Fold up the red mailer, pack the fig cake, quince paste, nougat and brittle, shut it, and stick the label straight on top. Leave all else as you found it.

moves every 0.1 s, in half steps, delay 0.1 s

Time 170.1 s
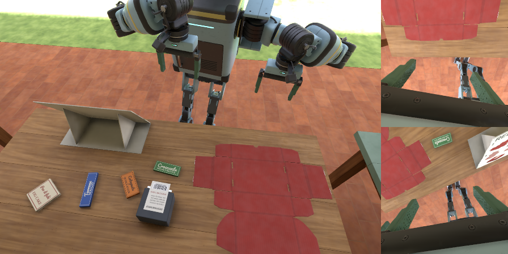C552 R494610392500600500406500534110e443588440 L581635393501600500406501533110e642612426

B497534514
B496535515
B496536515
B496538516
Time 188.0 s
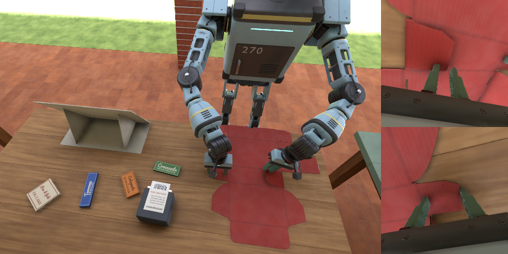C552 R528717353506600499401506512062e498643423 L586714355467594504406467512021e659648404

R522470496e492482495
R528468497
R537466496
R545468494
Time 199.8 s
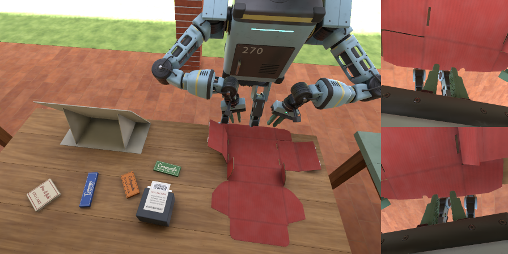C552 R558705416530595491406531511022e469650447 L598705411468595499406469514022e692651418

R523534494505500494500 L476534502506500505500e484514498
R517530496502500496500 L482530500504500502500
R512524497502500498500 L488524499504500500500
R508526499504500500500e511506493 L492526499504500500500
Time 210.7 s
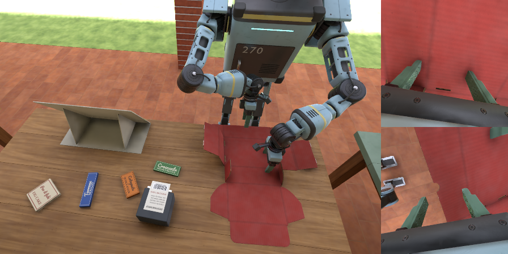C552 R569709419496594466489466407070e498639421 L588717366500600500512500599090e653642401

hold
R498498496
R499498494
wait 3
R487496505505512492490 L500506502e502496498
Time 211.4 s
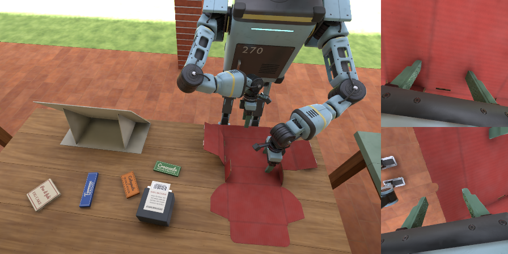C552 R569709418496594466489466407070e498639421 L588717366501600500512500599090e653642401

R477492512512524485500 L501492508
R472492515514526481500 L502478538500498500500
R472492517514526481500 L503470569500496500500
R474492520514526481500 L507480591500496500500
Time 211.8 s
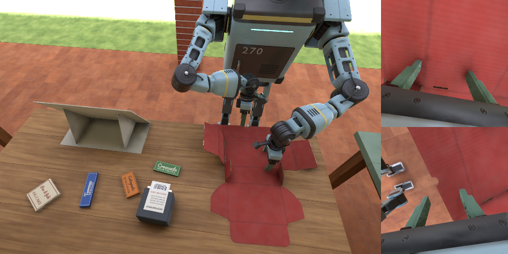C552 R564707420502597474471476408060e487640427 L588714372501600500512500599090e658640401

R474492516514526481500 L508496601500496500500
R473492513514526481500 L504516597502496500500e523514508
R471492513514528483500e448494537 L504528581
R471494513514526483500e448492539 L503528547
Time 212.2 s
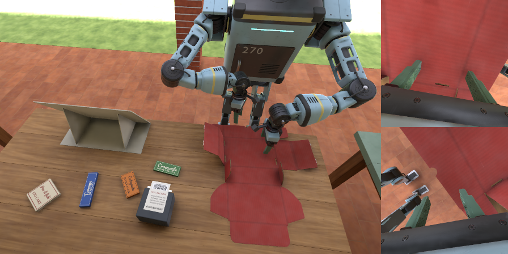C552 R559705424510598482452489413060e477640433 L589714391500600499509501600090e664642402

R471494509512526481500e447492545 L500522516
R469496505514526481500 L500518500
R468496499514526481500 L500518500
R467498493514526481500 L500520500
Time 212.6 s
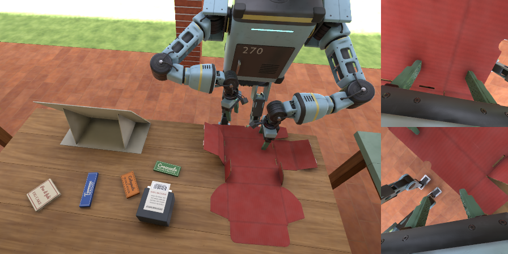C552 R551703426522597489433507426060e463637446 L590717396500600500509500600090e664644403

R467498489514526481500
R465498486514526483500
R463498486514526483500
R463500486514526481500
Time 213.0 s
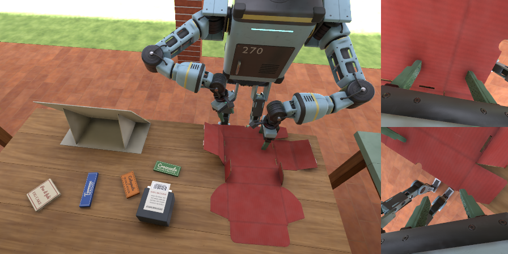C552 R544703424533594494422524443060e455635457 L590717396500600500509500600090e664645403

R463500486512526481500
R461498486512526481500
R463498486514528481500
R463502484514528481500
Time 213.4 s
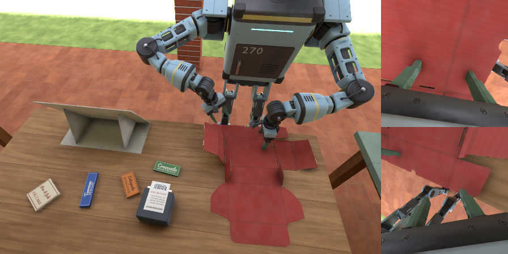C552 R537703422544590495417539460060e450632465 L590717396500600500509500600090e664645403

R463504484514526483500
R464508482514526483500
R468514481514526481500
R472518479512526481500
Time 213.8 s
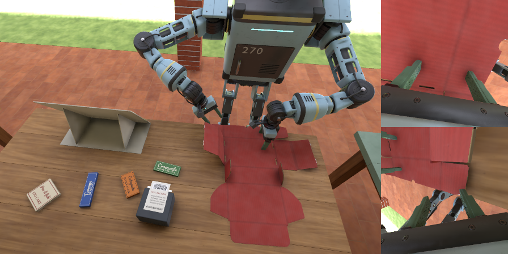C552 R528704418556582493418555485060e447631474 L590717396500600500509500600090e664645403

R478522480512524483500
R491524485507516489500
R509524493502506496500
R519516496
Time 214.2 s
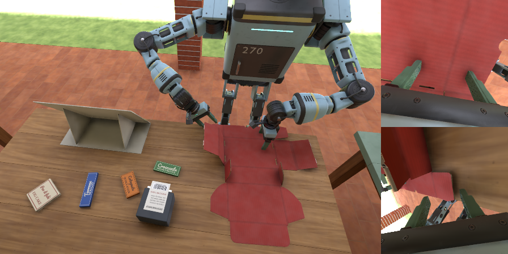C552 R525709415564577490423564501060e447633474 L590717396501600500509500600090e664645403

R520506496e506502482
R520500496
R520498496
R518492498500500496500
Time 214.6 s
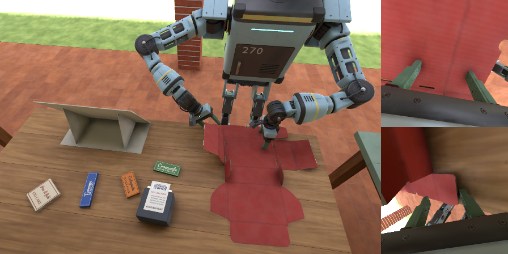C552 R529710415563577490423564501060e448634471 L590717396500600500509500600090e664645403

R518484498501500492500
R518478498
R519474496
R522474496502500502500
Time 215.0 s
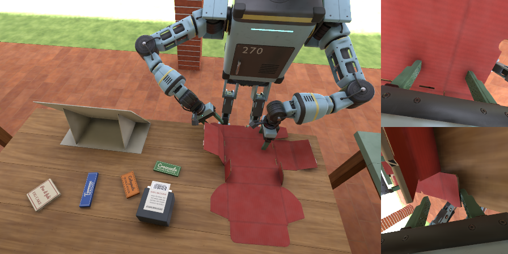C552 R533706414566575490425566502060e448633471 L590717396501600500509500600090e664645403

R526474497501500506496
R530478497503500514500
R535484495502500520487
R537490496502502524500
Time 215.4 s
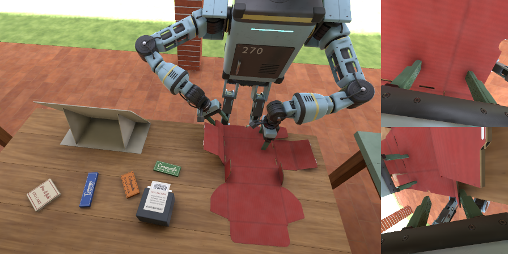C552 R539701414559580491420560503049e451633464 L590717396501600500509500600090e664645403

R537496496501502526487
R539504494502502524500e537504435
R539512494502502522490
R537520494502500518500
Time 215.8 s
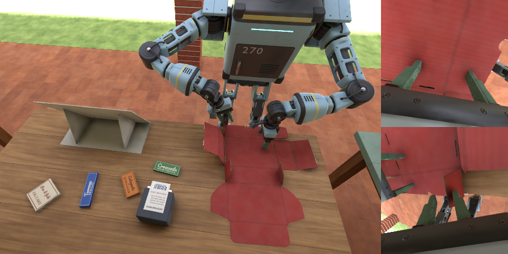C552 R546700413545589491411546504032e456634454 L590717396501600500509500600090e664644403

R535528495503500514500
R530534497501502510500
R528536497
R520532498500500502500
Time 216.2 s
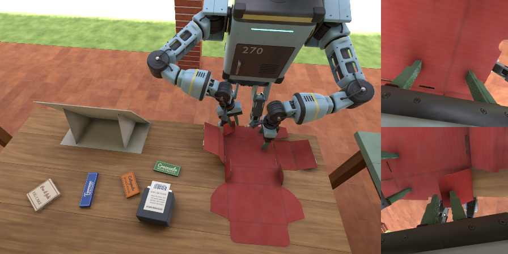C552 R555707412534594491406534505022e466639443 L590717396500600500509500600090e664644403

R512526497
R508526497
R506526499
R502518498
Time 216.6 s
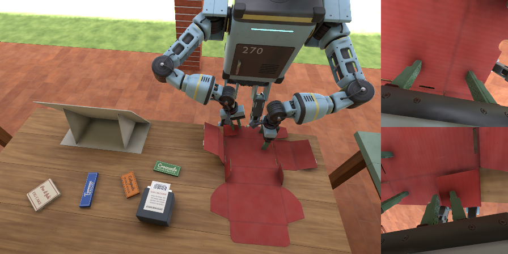C552 R558712412533594491406534505022e469642442 L590717396500600500509500600090e664644403

R500500498
R498466500502500504500
R496430500503500508500e498458480
R492414501503500508500e496446480
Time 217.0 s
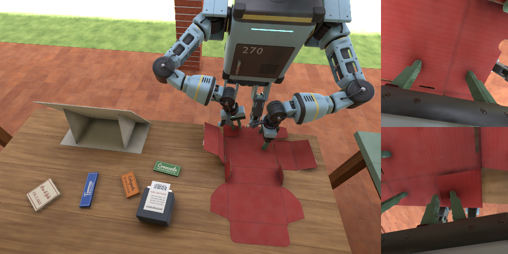C552 R558710412532594492406532505022e469642441 L590717396501600500509500600090e664645403

R490420503501500508500
R492452501
hold
R500500498
